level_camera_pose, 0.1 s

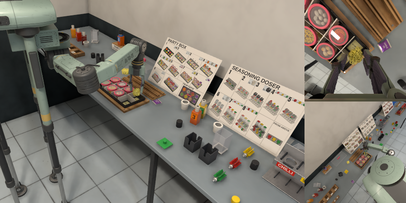R -36 726 1218, 0 100 0, 100 0 -7, 45. Base. Camera 819, 4 55 83, 100 -7 0
R491682554500600500600500493045 B500500500

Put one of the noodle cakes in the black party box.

R491686556500600500600500493042
